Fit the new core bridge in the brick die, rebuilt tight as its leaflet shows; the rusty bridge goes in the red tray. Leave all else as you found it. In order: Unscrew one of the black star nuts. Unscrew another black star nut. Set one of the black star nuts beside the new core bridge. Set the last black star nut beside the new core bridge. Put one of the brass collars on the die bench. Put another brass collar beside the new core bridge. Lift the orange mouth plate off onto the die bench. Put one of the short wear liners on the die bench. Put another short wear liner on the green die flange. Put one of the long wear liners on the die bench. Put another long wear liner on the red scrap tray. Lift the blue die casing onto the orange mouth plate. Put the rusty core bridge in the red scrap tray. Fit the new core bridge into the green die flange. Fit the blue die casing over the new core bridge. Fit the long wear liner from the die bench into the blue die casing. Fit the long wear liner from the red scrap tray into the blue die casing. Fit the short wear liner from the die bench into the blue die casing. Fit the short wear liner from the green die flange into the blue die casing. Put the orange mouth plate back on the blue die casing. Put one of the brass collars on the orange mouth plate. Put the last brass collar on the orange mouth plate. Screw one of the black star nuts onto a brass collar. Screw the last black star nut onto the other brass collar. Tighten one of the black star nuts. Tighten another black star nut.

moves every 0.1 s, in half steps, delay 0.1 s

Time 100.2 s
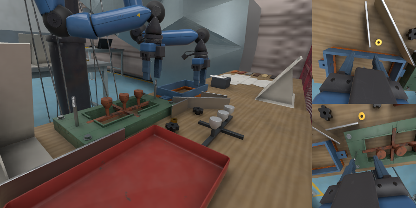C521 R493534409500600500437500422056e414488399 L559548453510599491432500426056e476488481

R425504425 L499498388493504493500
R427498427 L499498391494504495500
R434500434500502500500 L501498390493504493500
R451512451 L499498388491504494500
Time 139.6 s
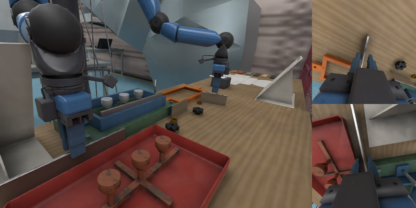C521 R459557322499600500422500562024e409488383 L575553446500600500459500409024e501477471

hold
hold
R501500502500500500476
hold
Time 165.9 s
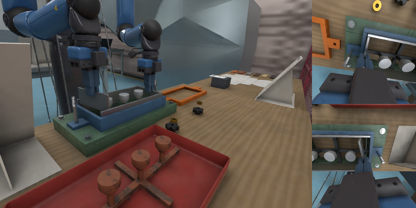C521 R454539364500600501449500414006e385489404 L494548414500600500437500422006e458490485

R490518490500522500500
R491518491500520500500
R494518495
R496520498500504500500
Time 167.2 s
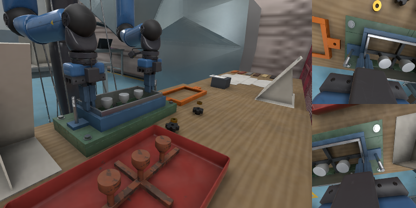C521 R452548362500600500436500423006e385489405 L494548414500600500437500422006e458490485

hold
hold
L500500500
R498496501 L500496500
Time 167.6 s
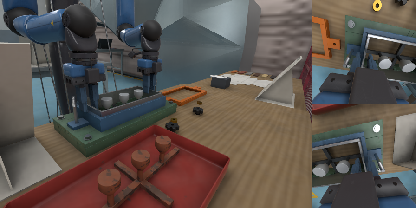C521 R452548362500600500436500423024e385489405 L494548414500600501437500422024e458490485

R498480501 L498482501
R500462500 L500464500
R500448500 L500448500
R501438502 L501438502
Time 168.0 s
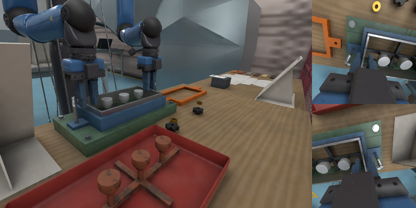C521 R452543362500600500436501423024e385489405 L494543414500600500437500422024e458490485

R502436503 L502438503
R506442508501504502532 L507444507500496500532
R519464523501514502500 L522468524500486500500
R534488537500524500500 L535494544501478502500
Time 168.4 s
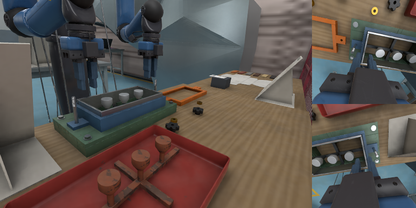C521 R453530364500600501434500425024e386489403 L496530415500600500439500421024e458490484

R544504552500530500500 L549512559501470502500
R550510560500534500500 L558520569500466500500
R554510562500538500500 L561524572499464498500
R553508561502538499500 L561526572502462499500
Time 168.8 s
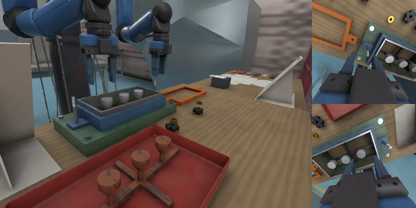C521 R463531376500600500418500442056e390490399 L507533429499600500459499409056e455490489

R551506562502538499500 L561528572502462499500
R551504562500538500500 L561528572502464499500
R552504564500536500500 L561528572500464497500
R552504564502536499500 L562528571500462497500
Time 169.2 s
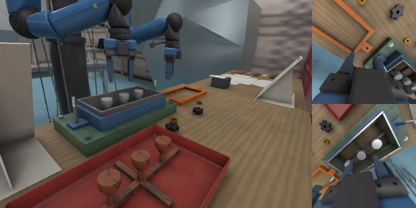C521 R474532389499600499405499468056e398490397 L520539445499600500486500401056e454490488

R553504561502538499500 L561528572502462499500
R553504561502538499500 L562528574502464499500
R554504562502538499500 L563528573502464499500
R554502562502538499500 L562526571502462499500
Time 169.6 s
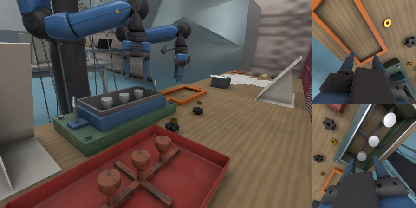C521 R485533403500600500400500496056e409489398 L533545461499600500515500401056e458490486

R551498562500536500500 L562526571502462499500
R551494562500536500500 L561528572502464499500
R551490562500538497500 L561526572500464497500
R551492562500538497500 L561526572499462498500
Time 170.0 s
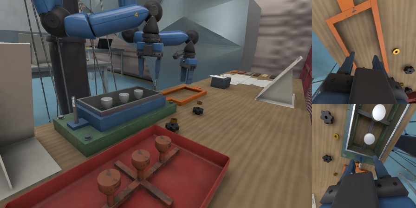C521 R497533417500600500403500525056e421486403 L546552477499600500542500409056e468489486

R547510557500534500500 L561526572500462500500
R542536549500530500500 L562526571502464499500
R536566541502526499500 L561526570502464499500
R530588535502522499500 L555522564502466499500
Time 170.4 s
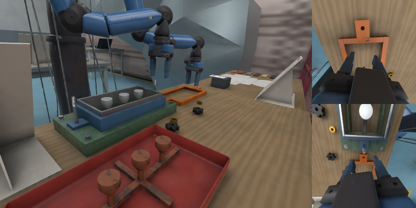C521 R507538429500600499412500548056e431483408 L559557493500600499565500424056e482487489

R527594532502520499500 L542516549502474499500
R523588530500518497500 L527510532502484499500
R519568523500514497500 L513504515
R513542515502510499500
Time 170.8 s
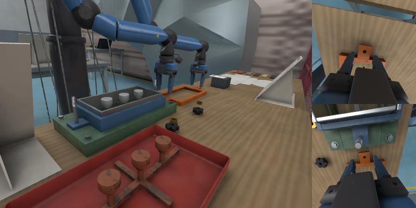C521 R512557437499600499421500561056e440477412 L567561503500600500577500437056e490484491

R506520508
L499498498500500500500
hold
hold
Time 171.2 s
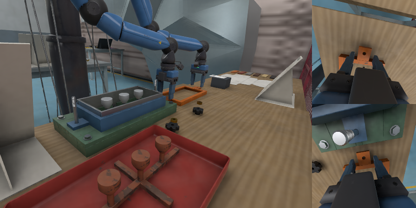C521 R514561438500600500423500563056e442476413 L567561503500600500577500437056e490484491

R500524500 L500526500
R501544502 L501546502
R500534500499502498500 L501536502
R501514502 L500516500
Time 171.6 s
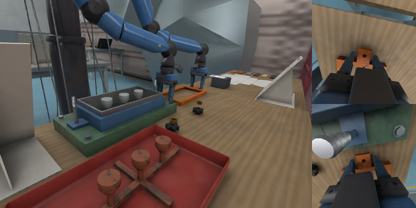C521 R514567438500600500423500563056e446474415 L567567503500600500577500437056e492483492

R498504501500500500500
hold
R499498498 L500498500
R500500500500500500460 L500500500500500500460
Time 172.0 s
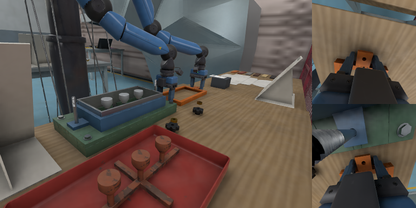C521 R514568438500600500423500564056e446473415 L567568503500600500577500437056e493483492

R500500500500500500460 L501500502500500500460
R500500500500500500460 L500500500500500500460
R500500500500500500460
R500498500500500500460 L500498500500500500460
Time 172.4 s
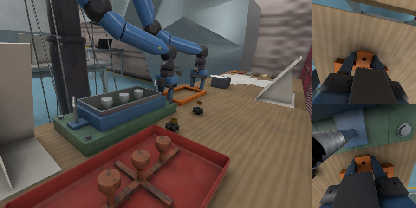C521 R514568438500600500423500564040e446473415 L567568503500600500577500437046e493483492

L500498500500500500460
R500496500 L500496500
R499482498 L499482498
R498460497 L498460497
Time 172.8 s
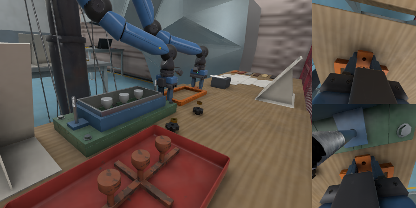C521 R513568438500600500423500564040e445474414 L567568503500600500577500437040e492483492

R493430490 L492428489
R483408483 L483398483
R479388481 L479386481
R479384481 L481386479
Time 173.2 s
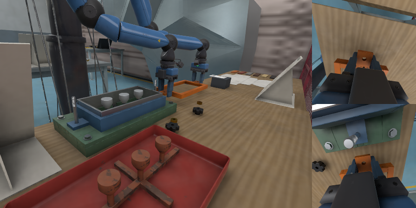C521 R512553436500600500423500564040e435480410 L565552501500600500577500436040e485486490

R476398473 L476400473
R468418461 L468418461
R451446441 L451446441
R437472424 L437470424
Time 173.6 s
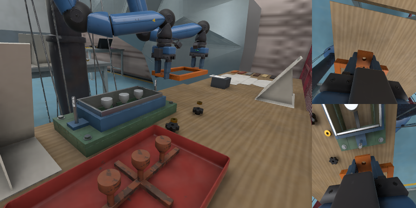C521 R506533428500600500423500564040e427484406 L559533493500600500577500436040e479487487

R427490417 L427488417
R424498416 L426496415
R426502415 L426502415
R430504417 L429502416
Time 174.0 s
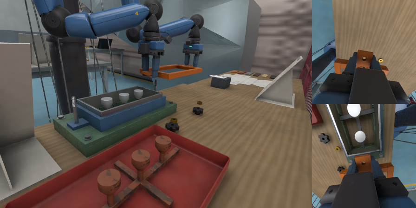C521 R491532410501600501423500564040e410489399 L544532475500600501577500436040e465490485

R430502417 L430500417
R430498417 L430498417
R427496417 L429496416
R427496417498500501500 L427492417
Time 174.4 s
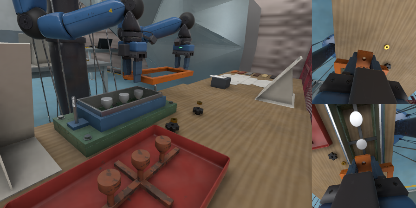C521 R476533391501600501423500563040e395490397 L529533457500600501577501437040e456490487

R427494417 L426492415
R429492416 L427492414
R430490417 L430490415
R431490419 L430488417
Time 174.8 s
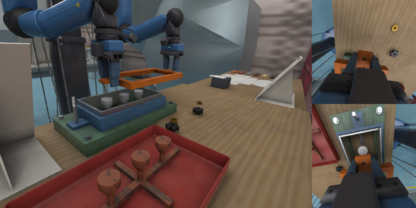C521 R460533373501600501423500563040e386489402 L514533438500600501577500437040e455490489

R435496426 L436492423
R444502434 L444498434
R463512458 L463510458
R482520481 L482518481
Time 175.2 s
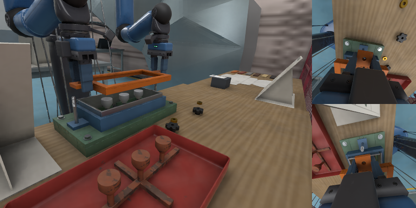C521 R448533357501600501423500563040e386489406 L501533422501600501578500437040e457490487

R494514495 L494512495
hold
hold
hold
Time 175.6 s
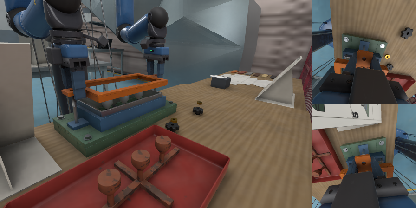C521 R447536356501600501423500563040e386489406 L500537421500600501577500437040e457490487

R497498500
R497500500 L497494500
R498506501 L497502500
R498510501 L498508501
